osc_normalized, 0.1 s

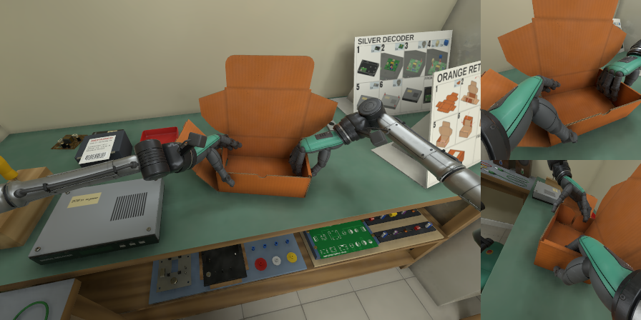R 558 -110 32, -25 18 -95, 7 98 16, 4, tips 16 37 123, 22 55 126, 4 56 125, -12 61 120, -27 82 109. L 546 80 74, 15 -64 -75, -98 0 -19, 96, tips 15 16 121, 21 -107 124, 4 -109 124, -13 -110 120, -29 -112 97. Base. Head 7 34. Camera 151 11 455, 72 10 -68, 12 -99 -2

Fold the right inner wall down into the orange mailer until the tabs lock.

[-0.002, -0.002, -0.025, 0.000, 0.000, 0.000, 1.00, 0.000, 0.000, 0.000, -0.001, 0.007, 0.001, 0.000, 0.000, 0.000, 0.000, 0.000, 0.000, 0.000, 0.000, 0.000, 0.000, 0.000, 0.000, 0.000, 0.000, 0.000, -1.00, 0.000, 0.000, 0.000, 0.000, 0.000, 0.000, 0.000, 0.000, 0.000, 0.000, 0.000, 0.000, 0.000, 0.000, 0.000, 0.000, 0.000, 0.000, 0.000, 0.000]
